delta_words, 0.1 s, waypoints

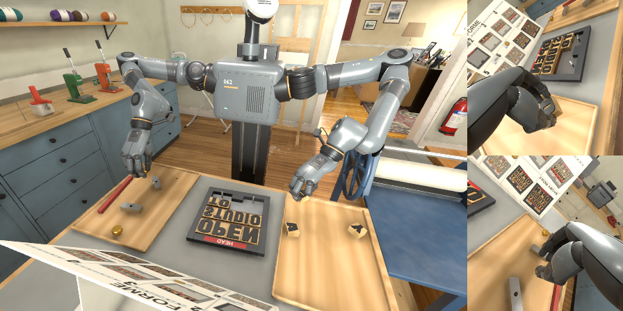R -285 425 547, 0 100 0, -21 0 -98, 18, tips 17 30 123, 25 64 125, 6 64 125, -13 40 67. L 225 451 484, 1 100 0, 86 -1 52, 31, tips 17 -23 123, 26 -70 125, 6 -70 124, -13 -42 57. Base. Camera 538, 1 55 84, 100 -2 0

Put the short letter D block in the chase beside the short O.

R down 1 tipaway 0 open 1t500500500i500500500m500499499r500500500 L left 114 near 2 cw 26 close 14t501487497i499506499m500506498r500500500 B500500500
